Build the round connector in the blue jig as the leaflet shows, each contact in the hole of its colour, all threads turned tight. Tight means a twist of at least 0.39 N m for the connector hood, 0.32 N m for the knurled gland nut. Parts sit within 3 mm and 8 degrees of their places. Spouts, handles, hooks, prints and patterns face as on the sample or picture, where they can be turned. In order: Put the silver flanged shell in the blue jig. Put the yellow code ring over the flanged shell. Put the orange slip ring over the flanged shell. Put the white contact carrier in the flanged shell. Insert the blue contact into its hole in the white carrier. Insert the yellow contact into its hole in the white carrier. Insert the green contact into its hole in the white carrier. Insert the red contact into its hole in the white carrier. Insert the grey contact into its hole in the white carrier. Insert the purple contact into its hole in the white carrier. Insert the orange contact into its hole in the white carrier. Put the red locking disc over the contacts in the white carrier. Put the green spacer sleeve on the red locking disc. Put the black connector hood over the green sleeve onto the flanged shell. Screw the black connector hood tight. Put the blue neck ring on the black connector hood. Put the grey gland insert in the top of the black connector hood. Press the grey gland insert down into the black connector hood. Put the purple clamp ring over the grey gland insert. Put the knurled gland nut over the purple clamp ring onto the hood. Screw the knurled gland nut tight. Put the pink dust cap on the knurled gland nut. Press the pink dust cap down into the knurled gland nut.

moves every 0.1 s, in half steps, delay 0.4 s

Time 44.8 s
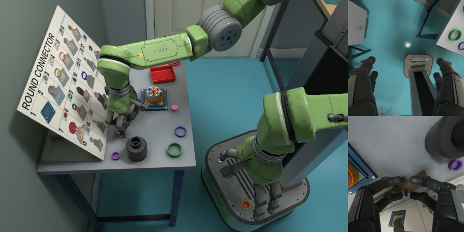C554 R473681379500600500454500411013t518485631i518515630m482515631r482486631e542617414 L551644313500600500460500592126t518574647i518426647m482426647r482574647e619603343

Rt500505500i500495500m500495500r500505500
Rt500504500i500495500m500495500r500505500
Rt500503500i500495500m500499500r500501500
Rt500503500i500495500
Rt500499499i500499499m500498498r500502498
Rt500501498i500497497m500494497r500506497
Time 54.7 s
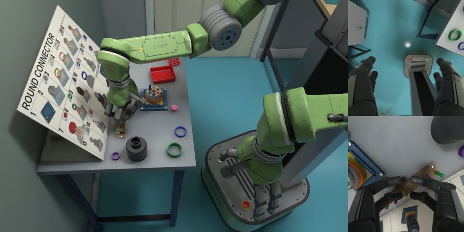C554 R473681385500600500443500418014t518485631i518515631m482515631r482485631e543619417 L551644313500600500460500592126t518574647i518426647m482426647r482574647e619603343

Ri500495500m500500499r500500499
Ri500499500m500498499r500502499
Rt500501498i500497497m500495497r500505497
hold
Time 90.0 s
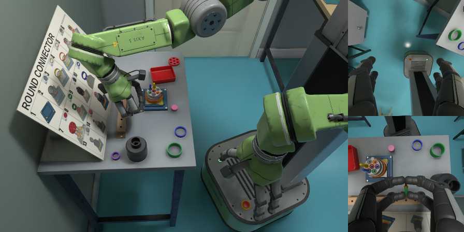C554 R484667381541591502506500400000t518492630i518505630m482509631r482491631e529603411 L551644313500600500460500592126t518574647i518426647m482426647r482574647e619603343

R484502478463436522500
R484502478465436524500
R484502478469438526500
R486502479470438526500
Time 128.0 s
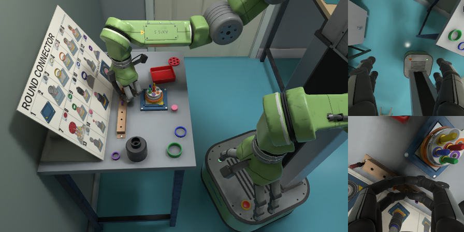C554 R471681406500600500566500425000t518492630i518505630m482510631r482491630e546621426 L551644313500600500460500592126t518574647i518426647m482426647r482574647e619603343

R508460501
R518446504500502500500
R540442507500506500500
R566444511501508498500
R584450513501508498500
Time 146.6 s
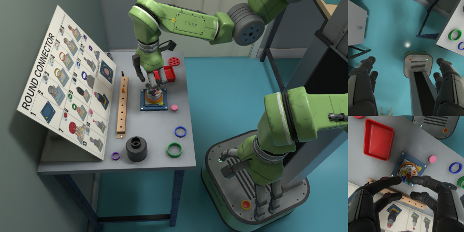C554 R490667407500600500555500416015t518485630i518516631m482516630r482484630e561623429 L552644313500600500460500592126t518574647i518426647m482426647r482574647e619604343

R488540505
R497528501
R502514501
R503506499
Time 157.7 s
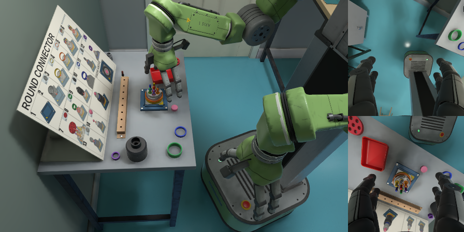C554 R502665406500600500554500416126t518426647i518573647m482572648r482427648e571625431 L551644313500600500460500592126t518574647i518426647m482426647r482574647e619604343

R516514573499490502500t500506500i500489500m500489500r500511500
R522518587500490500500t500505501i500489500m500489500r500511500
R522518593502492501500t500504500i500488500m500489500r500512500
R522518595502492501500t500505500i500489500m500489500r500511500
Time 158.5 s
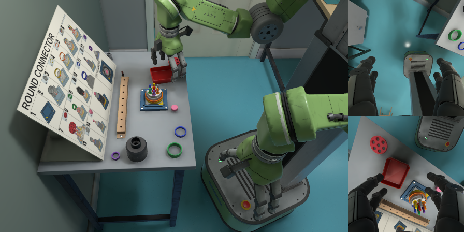C554 R507669430500600499561500421091t518445647i518551647m482551647r482449647e581627436 L551644313500600500460500592126t518574647i518426647m482426647r482574647e619604343

R514534555503492499500t500509500i500489500m500489500r500510500
R507532530503494499500t500509500i500495500m500495500r500505500
R503524511502494501500t500511500i500496500m500496500r500504500
R503514503t500501499m500497499
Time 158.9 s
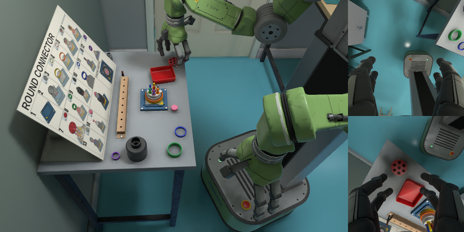C554 R512674449499600499567500426069t518453647i518538647m482538647r482463647e586627436 L551644313500600500460500592126t518574647i518426647m482426647r482574647e619604342

Rt500509498i500484496m500483496r500516496
R502500501t500503500i500499500m500499500r500501500
Rt500504500
Rt500502501
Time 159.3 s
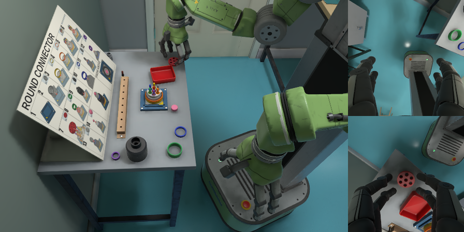C554 R513681455500600500571500429049t518465647i518530647m482531647r482470647e587628436 L551644313500600500460500592126t518574647i518426647m482426647r482574647e619604343

hold
hold
R502508501
R502516501
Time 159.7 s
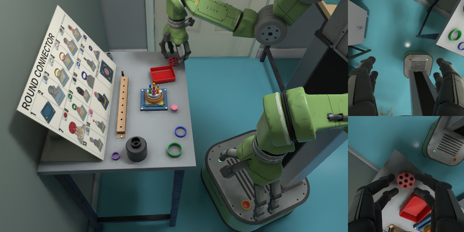C554 R513681455500600500571500429042t518469646i518527646m482527646r482473647e587628436 L551644313500600500460500592126t518574647i518426647m482426647r482574647e619604343

R502518501
R503516499
hold
hold
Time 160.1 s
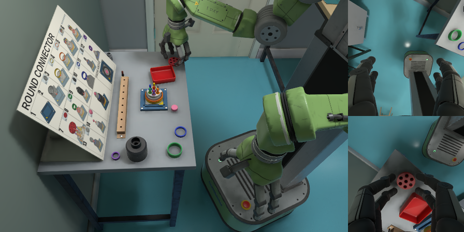C554 R513682455500600500571500429042t518471647i518529647m482529647r482472647e587628436 L551644313500600500460500592126t518574647i518426647m482426647r482574647e619604343

hold
Rt500503500i500497500m500497500r500503500
Rt500505500i500495500m500495500r500505500
Rt500505500
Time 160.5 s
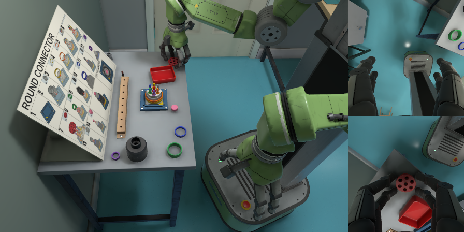C554 R513685455500600500571500429042t518471647i518529647m482529647r482471647e587629436 L552644313500600500460500592126t518574647i518426647m482426647r482574647e619604343

Rt500505500i500495500m500495500r500505500
Rt500505500i500495500m500495500r500505500
Rt500505500i500495500m500495500r500505500
Rt500501500i500499500m500499500r500501500
Rt500504498i500494498m500494498r500506498
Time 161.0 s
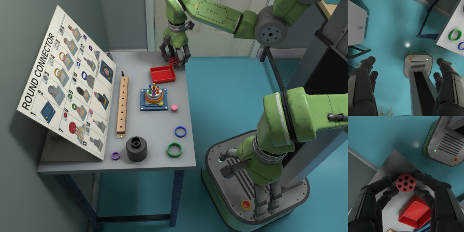C554 R513685455500600500571500429033t518476647i518525647m482525647r482475647e587629436 L551644313500600500460500592126t518574647i518426647m482426647r482574647e619604343

Rt500507497i500489496m500489496r500511496
hold
Rm500490497r500509497
Ri500491498
hold
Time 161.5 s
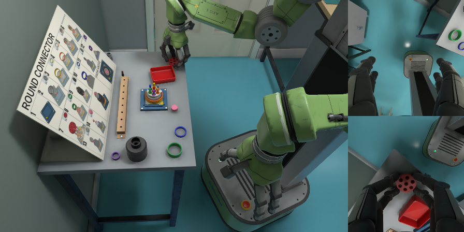C554 R513685455500600500571500429028t518479647i518523646m482523646r482478647e587629436 L551644313500600500460500592126t518574647i518426647m482426647r482574647e619604343

hold
R502498501
R502494501
R500488500
R500484500t500504499i500493498m500494499r500507499
R500474500m500495499r500507498
R500464494t500503499i500493498
R491454470500502500500m500495498
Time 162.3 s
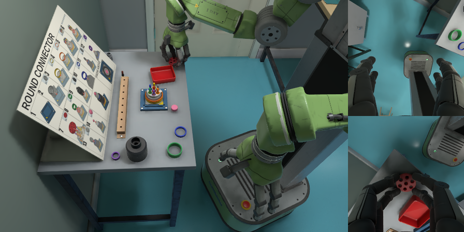C554 R513684455500600500571500429022t519481645i518520646m482520645r482480645e587629436 L551644313500600500460500592126t518574647i518426647m482426647r482574647e619604343

R481448441498504499500
R472452419498504499500
R467462407500504500500
R465466400
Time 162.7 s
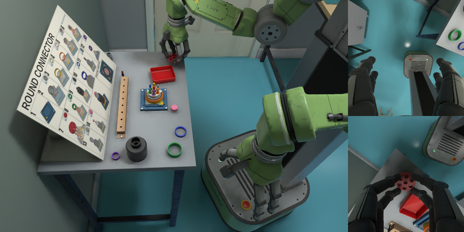C554 R512678454500600500571500429021t519482645i518519646m482518645r482480646e587628436 L551644313500600500460500592126t518574647i518426647m482426647r482574647e619604343

R465468400498504499500
R464468402
R466470405497504501500
R472482413
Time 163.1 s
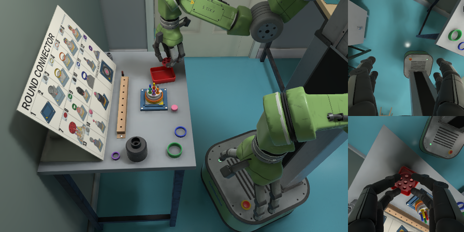C554 R506668436500600501569501427021t519482645i518519646m482518645r482480646e581626436 L551644313500600500460500592126t518574647i518426647m482426647r482574647e619604343

R477496427498502499500
R485510457498502499500
R494518481
R499516496499502502500
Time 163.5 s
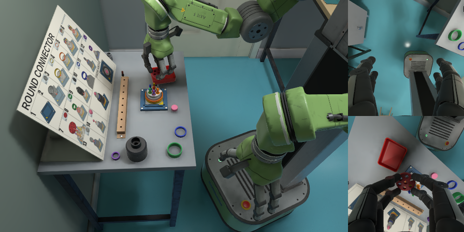C554 R498662415500600500566501425021t519482645i518519646m482518645r482480646e571624433 L551644313500600500460500592126t518574647i518426647m482426647r482574647e619604343

hold
hold
hold
hold
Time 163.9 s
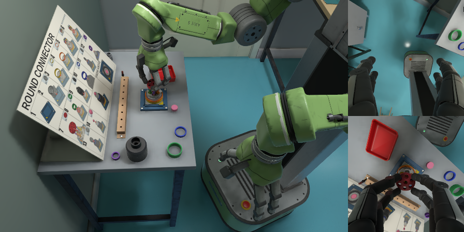C554 R495665406500600500566500425021t519482645i518519646m482518645r482480646e565624429 L551644313500600500460500592126t518574647i518426647m482426647r482574647e619604343

R501500498
R501502498
R502512501
R502522501
R502524501
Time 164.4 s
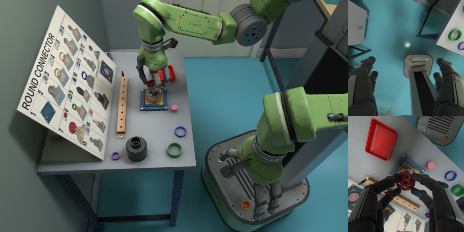C554 R495665406500600500565500424021t519482645i518519646m482518645r482480646e565624429 L551644313500600500460500592126t518574647i518426647m482426647r482574647e619604343

R502520501
hold
R502502501
hold
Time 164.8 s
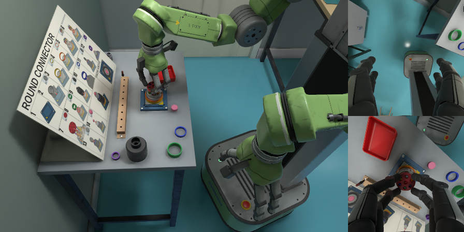C554 R495668406500600500565500424021t519482645i518519646m482518645r482480646e566625429 L551644313500600500460500592126t518574647i518426647m482426647r482574647e619604343

hold
hold
hold
hold
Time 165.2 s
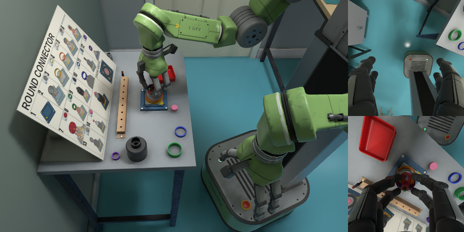C554 R495671406500600500565500424021t519482645i518519646m482518645r482480646e566626429 L551644313500600500460500592126t518574647i518426647m482426647r482574647e619604343

R501500503t499502500i500495498m500496499r500506498
Rt499496500i500501499m500502500r500500499
Rt499491501i500507500m500508501r500493500
R502498501t500489501i500509501m500510501r500491501
R502496501t500491501i500509501m500509501r500491501
R502490501t500496501i500505501r500495501
R504478495
R509468486498502499500
R517472459
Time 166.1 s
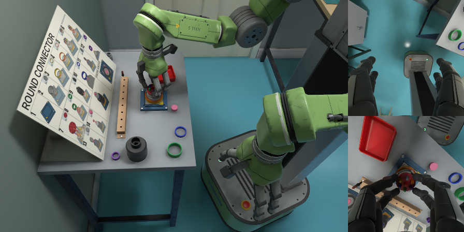C554 R495671406500600500565500424033t518475646i518524646m482524646r482476646e566626429 L551644313500600500460500592126t518574647i518426647m482426647r482574647e619604343

R527480429
R534494408
R537508399
R538516397
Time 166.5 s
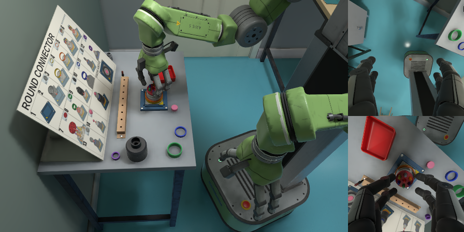C554 R495666404500600500565500424042t518471647i518529647m482529646r482471647e566625429 L551644313500600500460500592126t518574647i518426647m482426647r482574647e619604343

R540516395
R540516397
R537520400
R531532418
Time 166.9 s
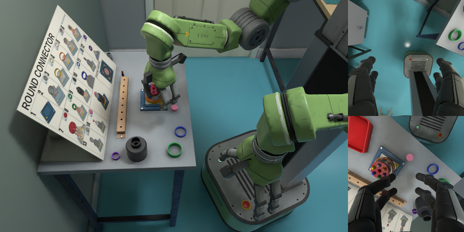C554 R502665386500600500564500424042t518471647i518529647m482529646r482471647e565625424 L551644313500600500460500592126t518574647i518426647m482426647r482574647e619604343

R525540437
R514540464498502499500
R506532487
R502518501
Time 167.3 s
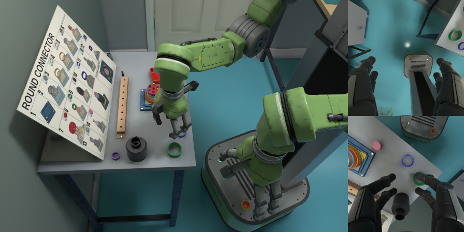C554 R510669364500600501565500424042t518471647i518529647m482529646r482471647e564624415 L551644313500600500460500592126t518574647i518426647m482426647r482574647e619604343

hold
R499500502
hold
hold
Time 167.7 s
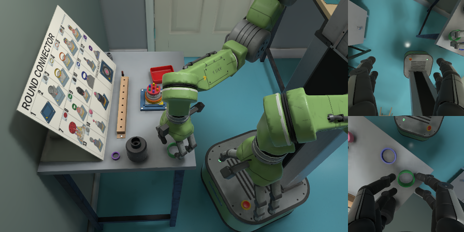C554 R513678355500600501564500423042t518471647i518529647m482529646r482471647e564625411 L551644312500600500460500592126t518574647i518426647m482426647r482574647e619604343

hold
R500508500
R501518498
R503522499
R500518500
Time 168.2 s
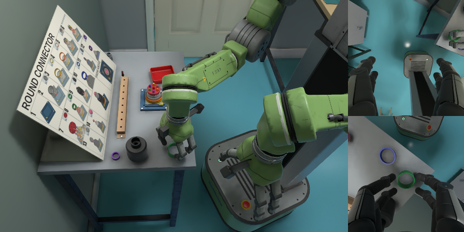C554 R513679355500600500564500423042t518471647i518529647m482529646r482471647e564625412 L551644313500600500460500592126t518574647i518426647m482426647r482574647e619604343

R499510502
R501504503
hold
hold
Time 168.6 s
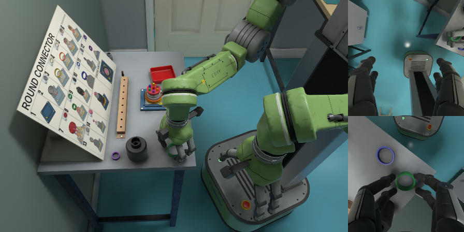C554 R513682354500600500564500423042t518471647i518529647m482529646r482471647e564625411 L551644313500600500460500592126t518574647i518426647m482426647r482574647e619604343

hold
Rt500506500i500495500m500496501r500505500
hold
Rt500506500i500495500m500495500r500505500
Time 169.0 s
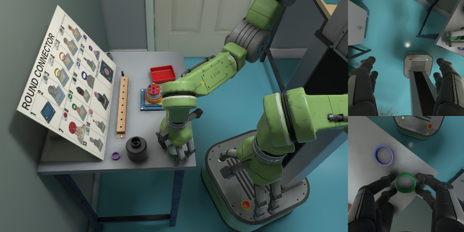C554 R513684354500600500564500423042t518471647i518529647m482529646r482471647e564625412 L551644313500600500460500592126t518574647i518426647m482426647r482574647e619604343

Rt500506500i500495500m500494500r500505500
Rt500506500i500495500m500494500r500505500
Rt500501500i500499500m500499500r500505500
Rt500504498i500495498m500494498r500505498
Rt500508496i500488496m500487495r500511496
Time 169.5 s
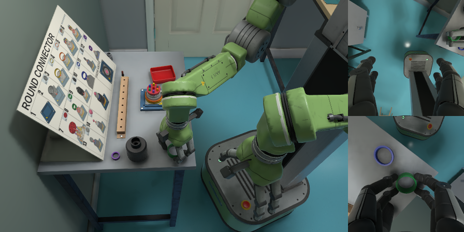C554 R513684354500600500564500423032t518477647i518525647m482525647r482475647e564625412 L551644313500600500460500592126t518574647i518426647m482426647r482574647e619604343

Rt500513495i500482494m500481493r500516494
Rt500511496i500485495m500484494r500514495
Rt500510497m500485496
hold
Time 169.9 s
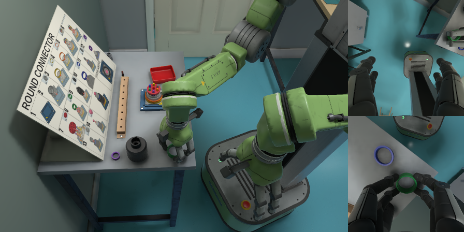C554 R513683354500600500564500423030t518478647i518524647m482524647r482478647e564625412 L551644313500600500460500592126t518574647i518426647m482426647r482574647e619604343

Rm500486496
hold
hold
R500484506m500485495
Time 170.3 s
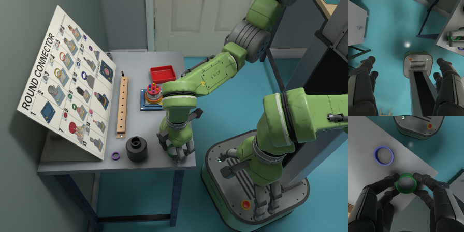C554 R513684354500600500564500423027t519480646i518522646m482522646r482478646e564625412 L551644313500600500460500592126t518574647i518426647m482426647r482574647e619604343

R497466516
R486454544t500511496i500485495m500484494r500515495
R477450572i500484494m500483494r500516494
R470454591t499512496
R467460601502502501500
